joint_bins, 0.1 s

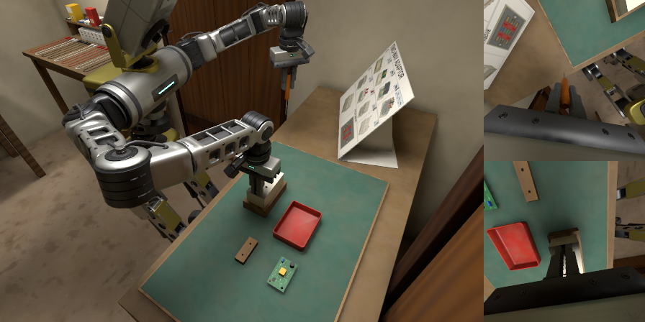R joints 104 31 -106 103 -80 79 168, 427 -98 97, 0 0 -100, -99 14 0, 6. L joints 108 55 -84 108 106 -106 4, 399 240 236, 0 1 -100, -79 -62 -1, 15. Torso joints 366. Base. Camera 618 -555 668, -33 65 -68, 91 41 -5

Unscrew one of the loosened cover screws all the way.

128 128 128 128 128 128 121 0 128 128 128 128 128 128 128 0 128 128 128 128
